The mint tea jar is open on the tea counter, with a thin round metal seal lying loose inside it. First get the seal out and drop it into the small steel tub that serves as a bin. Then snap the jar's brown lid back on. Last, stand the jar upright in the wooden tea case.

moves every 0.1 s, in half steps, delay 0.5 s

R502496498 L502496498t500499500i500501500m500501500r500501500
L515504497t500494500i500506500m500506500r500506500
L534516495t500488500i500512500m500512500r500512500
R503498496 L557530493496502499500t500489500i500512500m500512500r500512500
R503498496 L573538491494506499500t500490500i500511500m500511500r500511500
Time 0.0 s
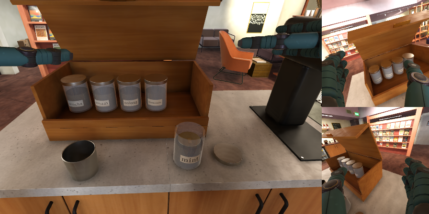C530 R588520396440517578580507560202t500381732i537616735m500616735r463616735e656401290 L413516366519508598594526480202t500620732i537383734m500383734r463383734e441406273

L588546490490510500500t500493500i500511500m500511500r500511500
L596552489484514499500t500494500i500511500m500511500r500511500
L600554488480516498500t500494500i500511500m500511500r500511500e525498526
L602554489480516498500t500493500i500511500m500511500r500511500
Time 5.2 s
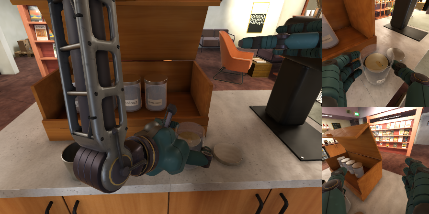C530 R589520396440517578580507560202t500381732i537616735m500616735r463616735e656400290 L526597361554549569579500438100t500567732i537439735m500439735r463439735e475446327

Lt500477496i500509498m500510498r500510498
Lt500476496i500514498m500515498r500515498
Li500515498
Li500514498m500515498
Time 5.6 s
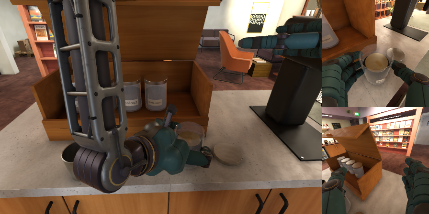C530 R589520396440517578580507560202t500381732i537616735m500616735r463616735e656400290 L526597361554548569579500438094t500565732i537443735m500443735r463443735e475446327

hold
L496494497
L493476494
L486454491498500500500
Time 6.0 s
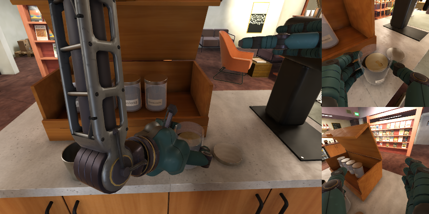C530 R589520396440517578580507560202t500381732i537616735m500616735r463616735e656400290 L526597361554549569579500438091t500562731i537444734m500443734r463444734e476446327

L468436485493498505500
L449428479485492511500
L439436477478488518500
L439450477471484523500i500507499
L433458478466482526500
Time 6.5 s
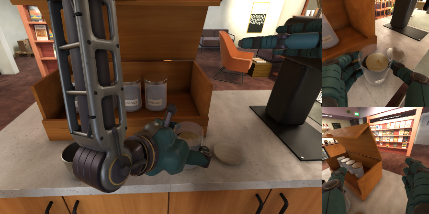C530 R589520397440517578580507560202t500381732i537616735m500616735r463616735e656400290 L525595360554549569579500439091t500562731i537444734m500443734r463444734e475441324

L426462474463480529500i500503500m500515498r500515498
L416464472461480531500
L410468469461480529500
L403472468463480529500
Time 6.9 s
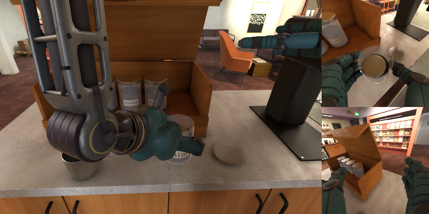C530 R589520396440517578580507560202t500381732i537616735m500616735r463616735e657401290 L513583356544563565583500444088t500560731i537451733m500444734r463444734e479414308

L397478466463478531500
L394482468463480531500
L394486468463480531500e505504503
L393490466463480531500e525512530
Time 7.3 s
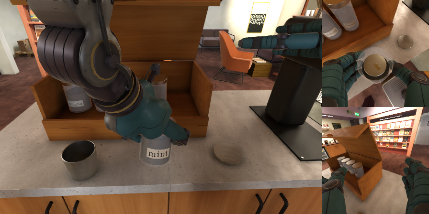C530 R589520396439517578579507560202t500381732i537616735m500616735r463616735e656401290 L496578350520585548589504455087t500560731i537452734m500444734r463444735e484392285

L399492465463480531500e530524551
L399494465465480532500e532536564
L401498467465482530500e534544574
L407498466472486525500
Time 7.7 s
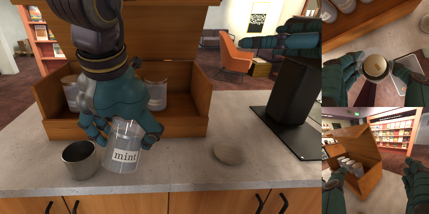C530 R589520396440517578580507560202t500381732i537616735m500616735r463616735e656401290 L473575342496597523594512467087t500560731i537452734m500444734r463444735e481388278

L419498469480490518500
L435496470489496514500
L452494476494498509500
L475494485
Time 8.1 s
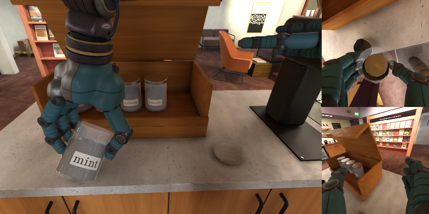C530 R589520396440517578580507560202t500381732i537616735m500616735r463616735e656400290 L451575334474597494594523476087t500560731i537452734m500444734r463444735e485394288

L491494494
hold
L502492500
hold
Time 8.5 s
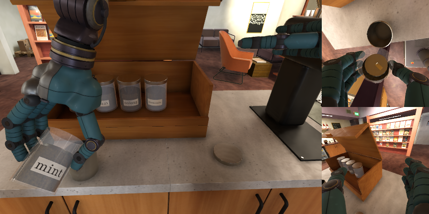C530 R588520396440517578580507560202t500381732i537616735m500616735r463616735e656400290 L434576327466592480593530478087t500560731i537452734m500444734r463444735e484398293

R501496496 L502492498498500502500
L502494498497500504500
L502494498496500507500e526514524
L502496500494498511500e540518533
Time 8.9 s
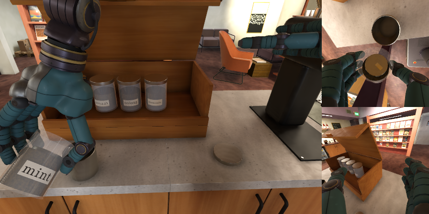C530 R589520396440517578580507560202t500381732i537616735m500616735r463616735e656400290 L432576326465591480593531479087t500560731i537452734m500444734r463444735e483398293

L502496502493498515500
L502498502492498519500
L500500502493498525500
L503502505492498527500
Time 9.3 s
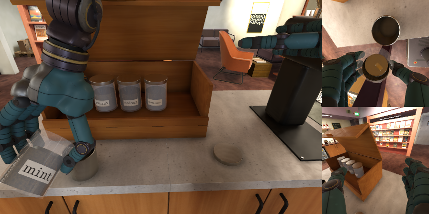C530 R589520396440517578580507560202t500381732i537616735m500616735r463616735e656400290 L432576327463591479592532479087t500560731i537452734m500444734r463444735e486399295

L503502507492498529500e596558561
L503502505492500529500
L501502504492502529500t500479497i500501500r500516497
L501500504492502527500
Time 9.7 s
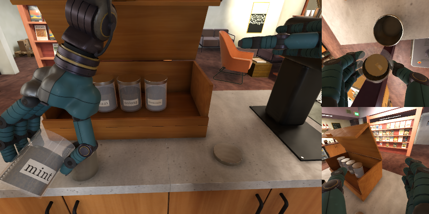C530 R589520396440517578580507560202t500381732i537616735m500616735r463616735e656400290 L431577327454585475588542479087t500560731i537452734m500444734r463444735e498404304

L502500502493502525500
L502500502494502519500e561556529
L500500500495502515500
L500498500498502510500
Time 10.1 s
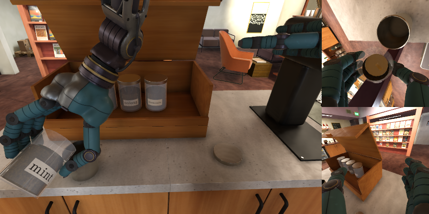C530 R589520396440517578580507560202t500381732i537616735m500616735r463616735e656400290 L431578329438573470579558478087t500560731i537452734m500444734r463444735e517416314

L500496498499502506500
hold
hold
L498494498498500500500
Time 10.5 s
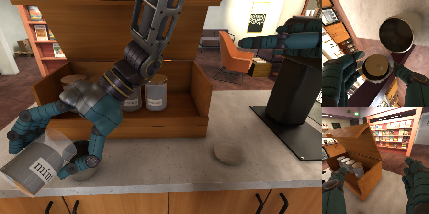C530 R589520396440517578580507560202t500381732i537616735m500616735r463616735e656400290 L430579330427561468568569475087t500560731i537452734m500445734r463444735e530427320

hold
L500496502491500502500
L501498504487500505500
L503500507484500507500
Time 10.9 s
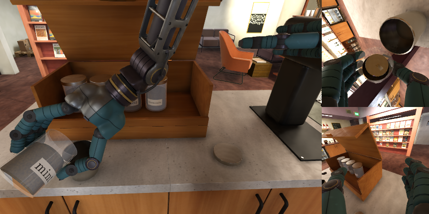C530 R589520396440517578580507560202t500381732i537616735m500616735r463616735e656400290 L430579330425558469565571475087t500560731i537452734m500445734r463445735e532429321

L502498502487500505500
L502496500491500504500
L502494500491500504500
L502494500491500504500
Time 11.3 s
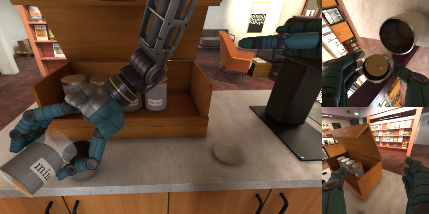C530 R589520396440517578580507560202t500381732i537616735m500616735r463616735e656400290 L430579330424556467565571472087t500560731i537452734m500445734r463445735e532431322

L502494502491500504500
L500494500491500504500
L502494502491500504500
L502494502489500504500
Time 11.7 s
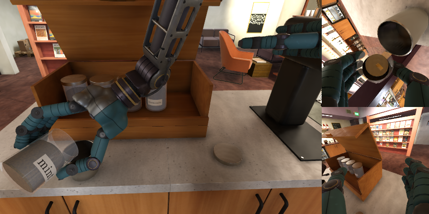C530 R589520396440517578580507560202t500381732i537616735m500616735r463616735e656400290 L431580331422550462562571467087t500560731i537452734m500445734r463445735e532436325

L502494502489502504500
L502494502491502504500
L502494500491500504500
L502494502491500504500e508528510
